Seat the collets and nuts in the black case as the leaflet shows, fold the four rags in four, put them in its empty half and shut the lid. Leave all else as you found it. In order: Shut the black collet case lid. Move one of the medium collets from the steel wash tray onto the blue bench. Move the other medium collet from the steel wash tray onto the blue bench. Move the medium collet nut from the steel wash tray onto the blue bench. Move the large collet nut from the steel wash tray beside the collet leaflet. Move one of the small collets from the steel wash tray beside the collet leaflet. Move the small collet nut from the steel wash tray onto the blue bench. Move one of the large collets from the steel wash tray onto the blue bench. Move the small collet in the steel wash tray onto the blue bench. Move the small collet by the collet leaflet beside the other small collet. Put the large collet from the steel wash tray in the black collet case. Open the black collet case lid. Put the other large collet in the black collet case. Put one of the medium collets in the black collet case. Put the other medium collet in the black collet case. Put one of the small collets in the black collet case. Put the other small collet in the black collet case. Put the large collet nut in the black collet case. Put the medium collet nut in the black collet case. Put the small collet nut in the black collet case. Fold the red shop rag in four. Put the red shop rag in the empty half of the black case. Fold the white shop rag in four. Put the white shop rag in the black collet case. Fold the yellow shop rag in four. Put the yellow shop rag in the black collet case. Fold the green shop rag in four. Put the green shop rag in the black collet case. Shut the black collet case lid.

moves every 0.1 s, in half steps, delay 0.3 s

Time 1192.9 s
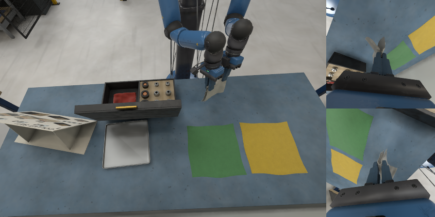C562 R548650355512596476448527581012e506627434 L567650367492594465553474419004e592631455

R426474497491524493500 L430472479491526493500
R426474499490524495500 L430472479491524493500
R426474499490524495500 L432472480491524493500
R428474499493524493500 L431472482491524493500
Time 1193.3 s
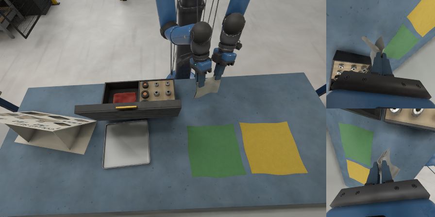C562 R533643355512593466466536587012e500630439 L554643363490591459535465413004e587629449

R436476500493522493500 L437474482491522493500
R442478499492520495500 L445478485492520495500
R452482500494516497500 L455480488494516495500
R464486501496512498500 L467484491494512497500
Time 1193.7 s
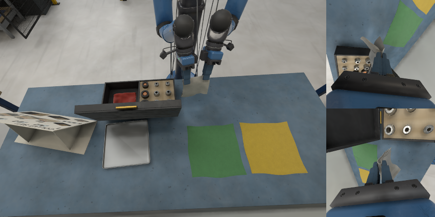C562 R516637355510590458484543589012e495631443 L538637358488588455516457411004e579626443

R480494500 L482492494496508500500
R494498499
hold
hold
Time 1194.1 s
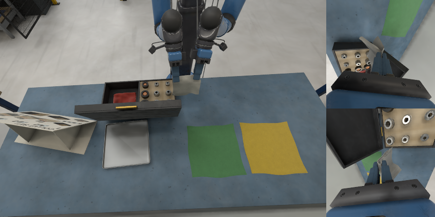C562 R507634355508588454495547588012e493631444 L529633356485587453505453412004e576624440

hold
hold
hold
hold
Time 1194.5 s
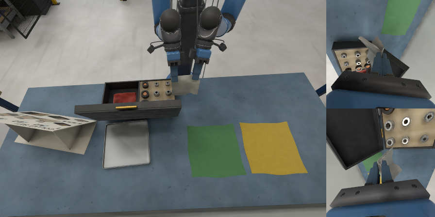C562 R507634354508588454495547588012e493631444 L529633356484587453505453412004e576624440

B500498500
B500493500
B500486500
L496500500500500498500 B500478500
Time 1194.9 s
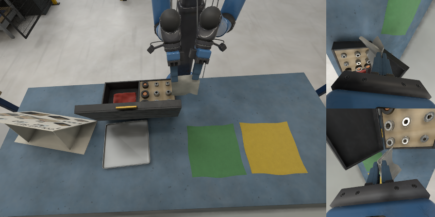C562 R507634354508588454495547588012e493631444 L529633356484587453505453412004e576624440

B500470499
B500463499
B500458499
B501454499
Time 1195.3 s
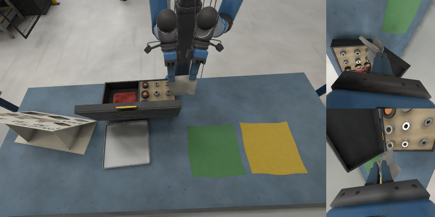C562 R500633354508588454495547588012e484631443 L523633355484587453505453412004e566624439

B501450499
B500447500
B500445500
B500445499
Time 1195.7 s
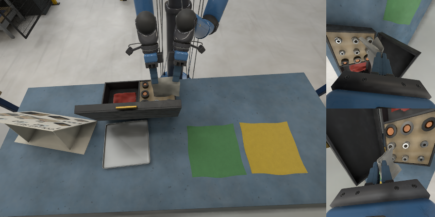C562 R479633352508588454495547588012e463631441 L502633353485587453504453412004e546624437

B500446499
B500448499
B500452499
B500456499
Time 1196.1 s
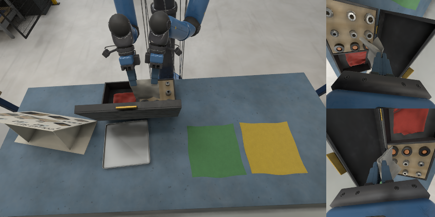C562 R454634350508588454496547588012e439631439 L477633351485587453504453412004e521624435

B500461499
B500467500
B500474500
B501481500
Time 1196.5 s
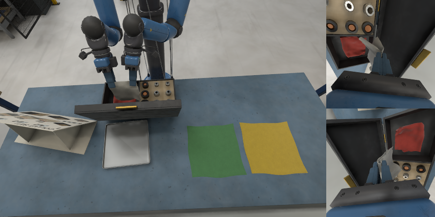C562 R433634348508588454496547588012e419631437 L455633349485587453504453412004e501624433

B501489500
hold
hold
hold
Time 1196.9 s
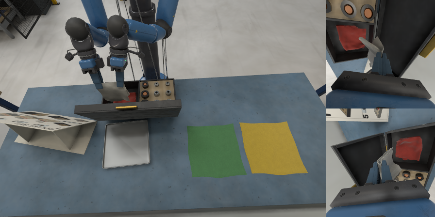C562 R422634347508588454496547588012e410631436 L444633348485587453504453412004e492624432

L502498502
hold
hold
hold
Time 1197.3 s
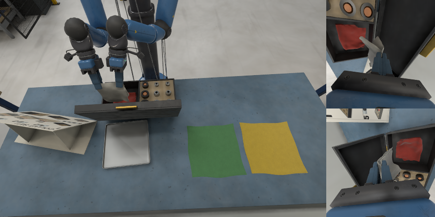C562 R423633347507588454496547588012e410631436 L446633348484587453504453412004e492624432

hold
hold
hold
hold
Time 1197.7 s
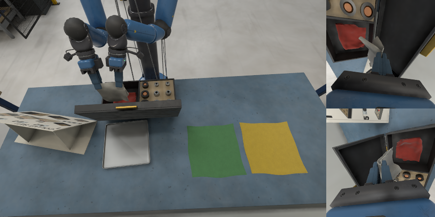C562 R422634347508588454496547588012e410631436 L445633348485587453504453412004e492624432

hold
R498502500 L498502500
R500516500498502500500 L500518498498502500500
R500532500496504500500 L502536498496504500500
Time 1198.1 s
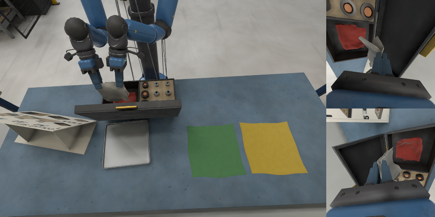C562 R423633347507588454496547588012e410631436 L445633348484587453504453412004e492624432

R502542502494504499500 L502548498494504499500
R502548502494504501500 L502552496494504499500
R500550502494506501500 L500554496494506499500
R500550500494506499500 L501556492492508501500
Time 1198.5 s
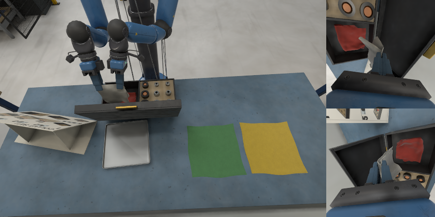C562 R422639347507587452498548587012e409632442 L445639347484586452502451413004e494626435

R500550498492510499500 L501554484492514501500
R502550496492516501500 L502550478492520501500
R502546494492520501500 L502544478492522501500
R502542494492520501500 L502538482492518501500
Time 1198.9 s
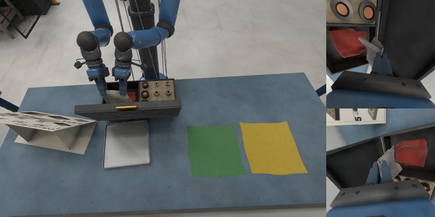C562 R423650347504585448502552585012e408633450 L445651346481583448497447415004e498628440

R500534500494514501500 L501530494494510501500
R499526506494508499500 L499522510496502500500
R499518516496496500500 L498514526498492500500
R496514528500486500500 L499510540500484500500
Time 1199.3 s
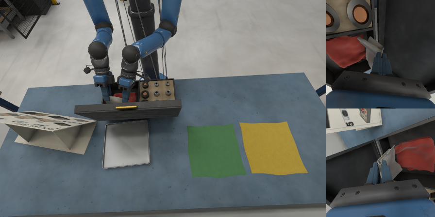C562 R423660345496582443513557581011e407633455 L445661341473580447486442419004e501629441

R495514536502482500500 L498512548502484500500
R495518538504482500500 L496518548504486498500
R495518534506486501500 L497518538504488498500
R496516524504490500500 L500516528504492500500
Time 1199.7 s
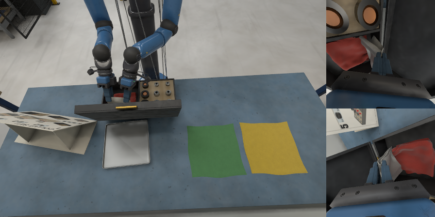C562 R423664350499581441509559580012e406633462 L445664348477580445492442419004e503631447

R499510510 L499508514502496500500
R500502502 L500502504
hold
hold
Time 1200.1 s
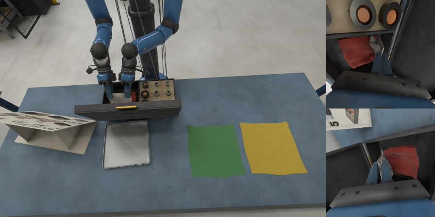C562 R422668356504582444501556583012e405633467 L444668356481581445498444417004e504632451

hold
R499510512504498500500 L499510512502498500500
R496522522506496501500 L498520524506496501500
R496526526506496499500 L498524528506496501500
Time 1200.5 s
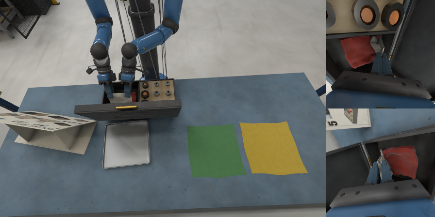C562 R422668356504583444501556583012e405633467 L444668356482582445499444417004e504632451

R496526528508496499500 L497526530506494501500
R498528528508494501500 L497528530508494499500
R498528526508494501500 L497528530508496499500
R496530524508496501500 L498530528508496501500
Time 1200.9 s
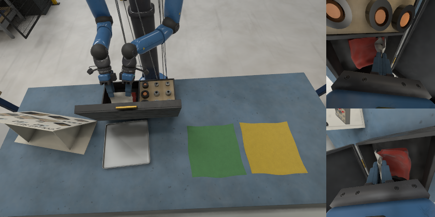C562 R421673361506585448499552585012e405632470 L444673362483584448502448415004e505632453

R496532522508496501500 L498530526508494501500
R498530522508494501500 L498530526508494501500
R498528520508494501500 L498530524508496501500
R499522516506496501500 L498524520506496501500
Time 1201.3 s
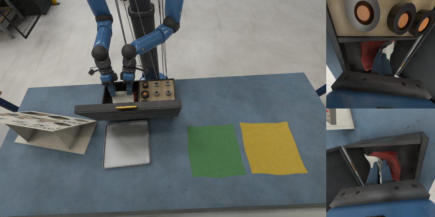C562 R420680367508588454495547588012e405632473 L443680368485587453505453412004e505632455

R499518512504498500500 L499518516504498500500
R499510508
L502502502502500500500
hold
